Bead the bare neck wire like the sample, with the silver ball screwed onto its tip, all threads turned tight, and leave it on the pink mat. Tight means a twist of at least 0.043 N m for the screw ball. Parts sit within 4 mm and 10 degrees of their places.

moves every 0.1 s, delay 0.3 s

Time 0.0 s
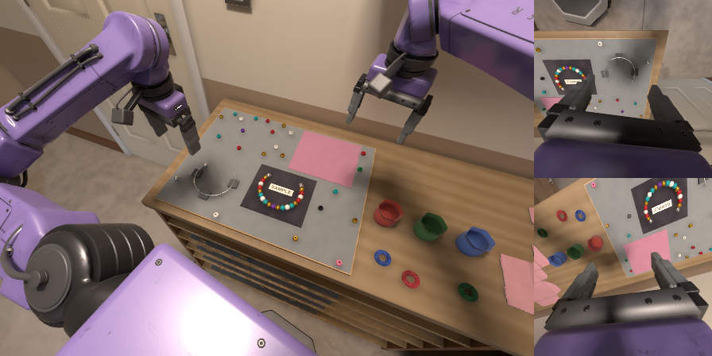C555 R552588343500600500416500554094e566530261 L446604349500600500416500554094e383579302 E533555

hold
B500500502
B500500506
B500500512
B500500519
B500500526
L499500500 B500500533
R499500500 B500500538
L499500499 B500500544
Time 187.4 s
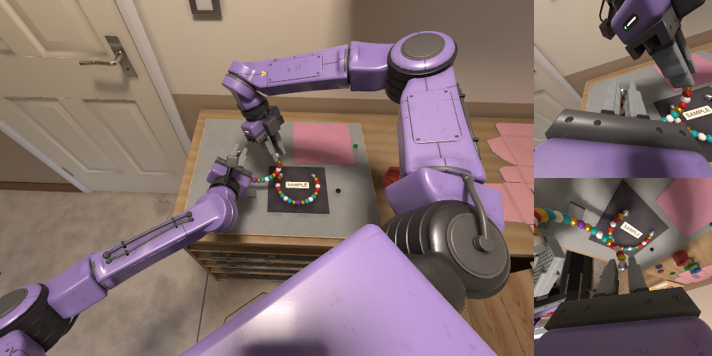C558 R505637353539587471555503583021e559563342 L478633357515522596588541477014e404610253 E468558

R500500500473439520500
R500500499473439520500
R500499499473439520500
R500499500473439520500
R500500500473439520500
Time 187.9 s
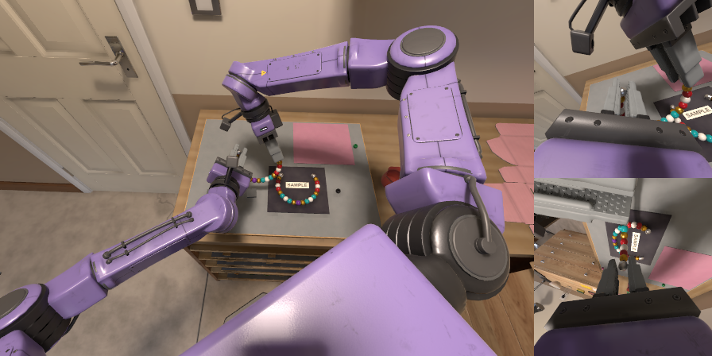C558 R505637353539588471468542585021e558560342 L478633357515522596588541477014e404610253 E468558

R500500500473439520500
R500500499473439520500
R499500500478449517500
R500500500486468511500
R500500500
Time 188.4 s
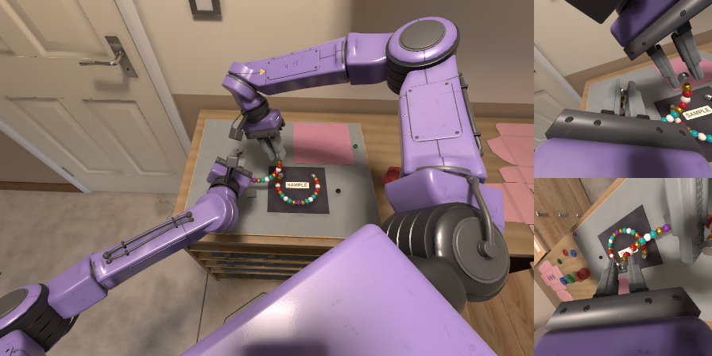C558 R505637353539588471410543509021e556557342 L478633357515522596588541477014e404610253 E468558

hold
R500500500499499500500
hold
R500500499500500500479
hold
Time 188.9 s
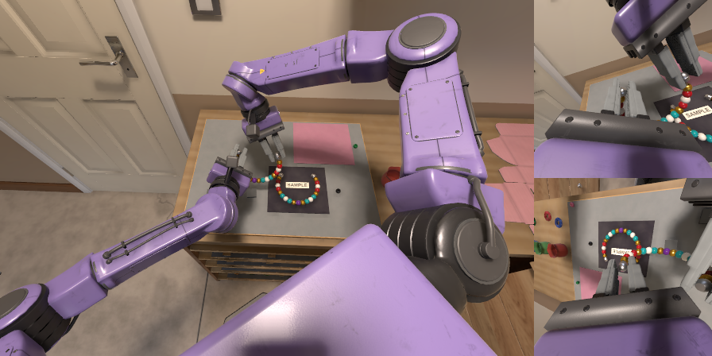C558 R505637353538588471408533478021e556557342 L478633357515522596588541477014e404610253 E468558

hold
hold
R500499500505511496500e501505501
R500500500513530490500
R500500500521548484500
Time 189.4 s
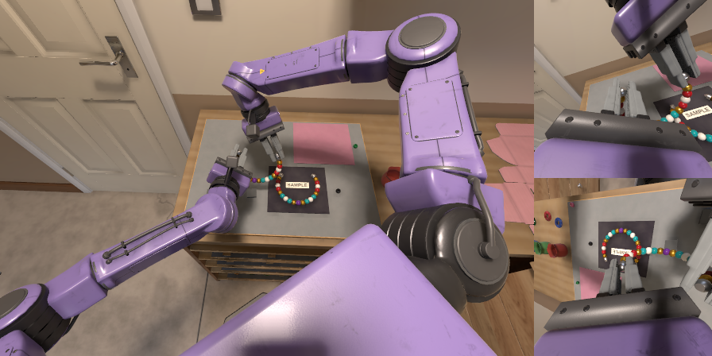C558 R505637353538588471408533478013e556557342 L478633356516522596588541476014e404610253 E468558

R500500500525558481500
R500500500527561479500
R500500499527562479500
R500500499528563479500
R500499499528563479500
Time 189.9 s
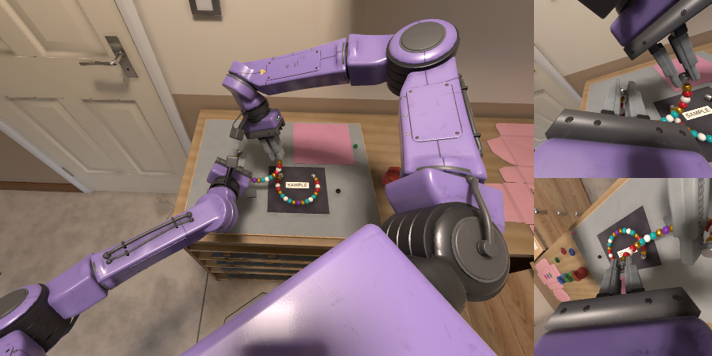C558 R504637353538588471423548543013e557559342 L478633357515522596588540477014e404610253 E468558

R500499499528563479500
R500500500527563479500
R500500500527563479500e502509501
R500500500527563479500
R500500500528563479500
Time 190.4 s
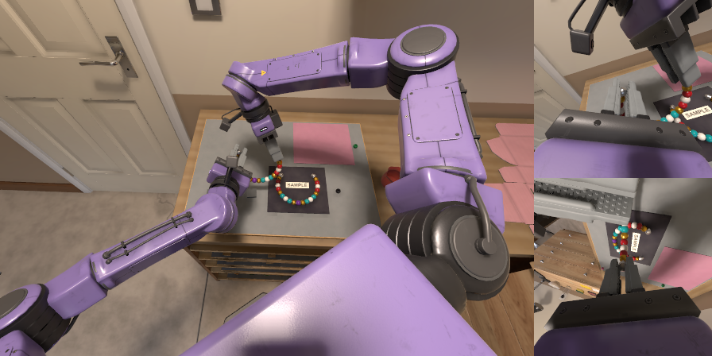C558 R505637353538588471504530595013e558561342 L478633356516522596588540476014e404610253 E468558

R500500499528563479500
R500500499528563479500
R500499499527563479500
R500499500527563479500e501510501
R500500500527563478500
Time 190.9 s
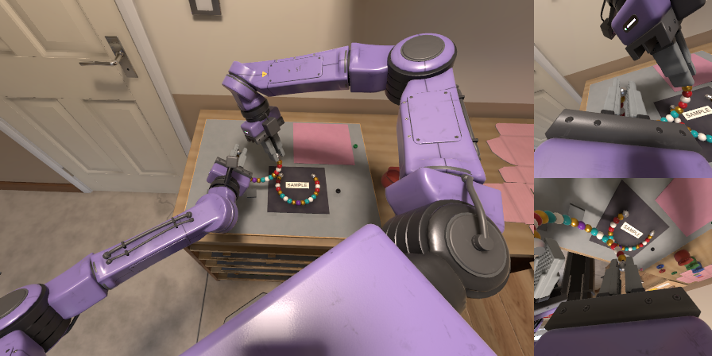C558 R505637353538588471581483556013e559564342 L478633356515522596588541477014e404610253 E468558

R500500500528563478500
R500500500528563478500
R500500499528563479500
R500500499527563479500
R501500499527563479500
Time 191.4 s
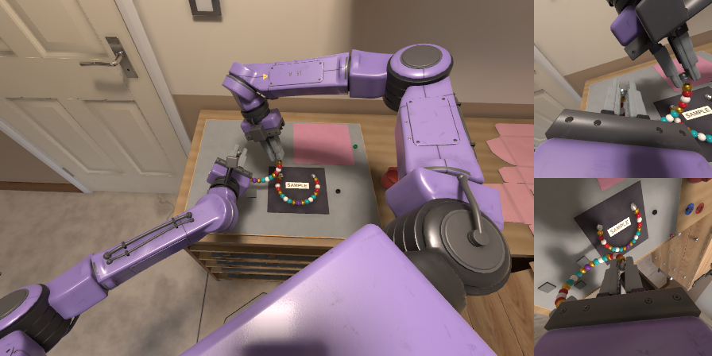C558 R505638353538588471580453463013e560569342 L478634356515522596588540477014e404611253 E468558

R500499500527563479500
R500500500527563479500e501512499
R500500500527563479500
R500500499527563479500
R500499499527563479500
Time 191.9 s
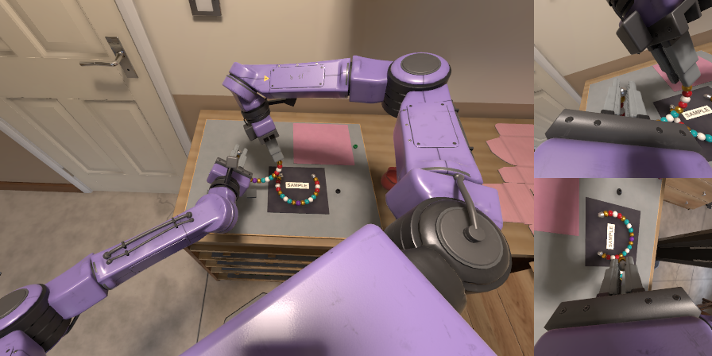C558 R505638353538588471502468405013e561572342 L478634357515522596588540476014e404611253 E468558

R500499499523552482500
R500500499514533489500
hold
R500500500
hold
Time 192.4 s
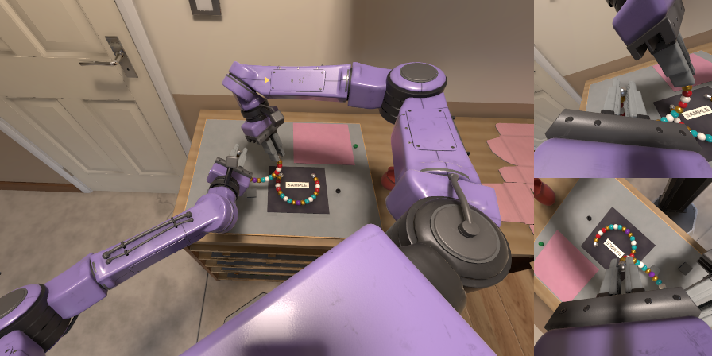C558 R505637353539588471429508430013e562576342 L478633356516522596588540476014e404610253 E468558

hold
R500500500500500499510
R500500499500500499508
hold
R500499499500500500500
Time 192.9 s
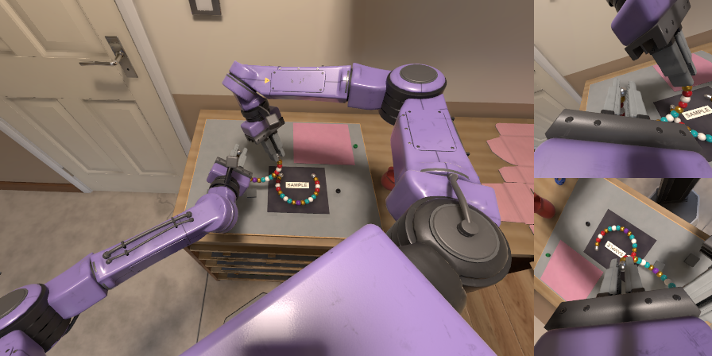C558 R505637353538588471426510433023e562576342 L478633357515522596588541477014e404610253 E468558

R500499500495490504500
R500499500487471510500
R500500500479453516500
R500500500475442520500
R500500499473438521500
R500500499473437521500
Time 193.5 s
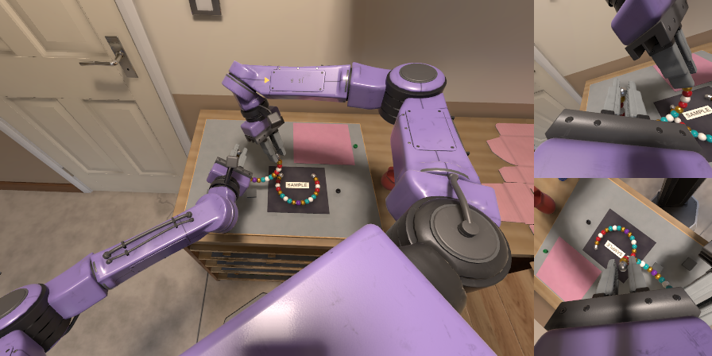C558 R505637353539587471439500421021e562575342 L478633357515522596588541477014e404610253 E468558

R500500499473437521500
R500499500473437521500e496493501
R500499500472437521500
R500500500472437520500
R500500500473437521500
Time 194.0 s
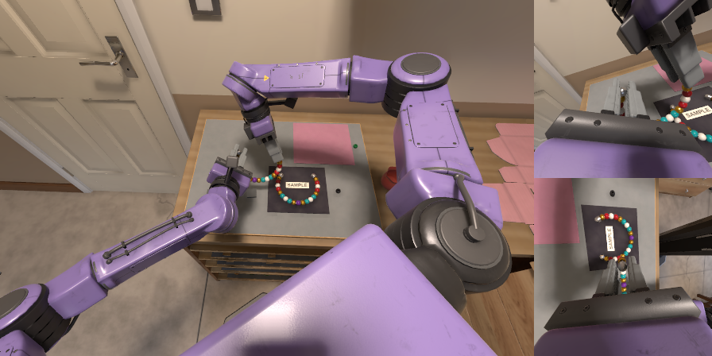C558 R505637352538588471525460412021e561570342 L478633357515522596588541477014e404610253 E468558

R500500500473437521500
R500499500473438521500
R500500500472438521500
R500500500472438521500
R499500500472437521500
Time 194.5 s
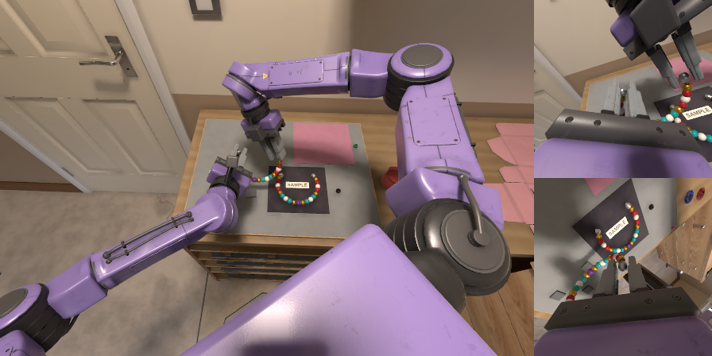C558 R505637353539588471589456487021e560566342 L478633357515522596588541477014e404610253 E468558

R500499500473437521500
R500499500473437521500
R500499499473437521500e498495500
R500500500473437521500
R500500499472437521500
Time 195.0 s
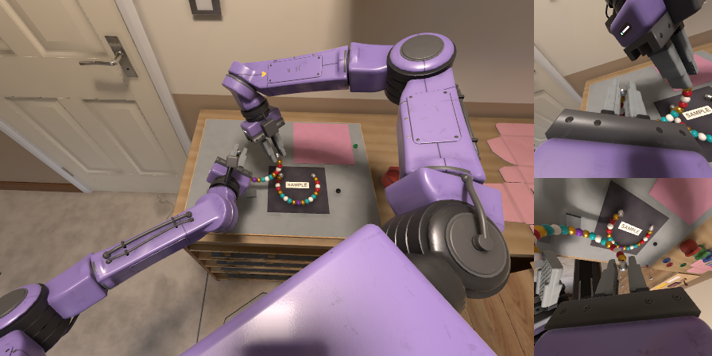C558 R505637353539587471567495574021e559563342 L478633357515522596588541477014e404610253 E468558

R500500500472437521500
R500500500472437521500
R500500500472438521500
R500500500473438521500
R500500500473438521500
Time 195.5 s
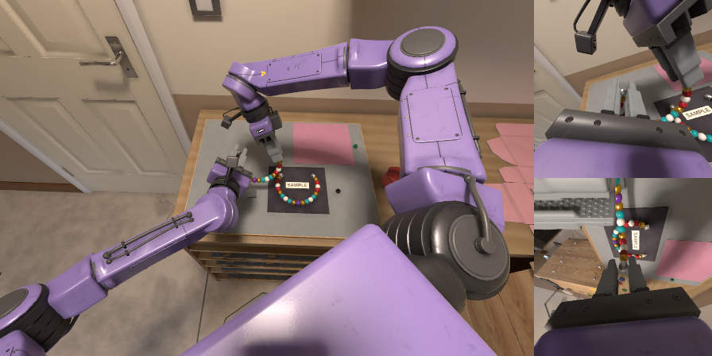C558 R505637353539588471481538590021e558560342 L478633357515522596588541477014e404610253 E468558

R500499500473437521500
R500499499472437520500e497498500
R500499499477447517500
R500500499485467511500
hold
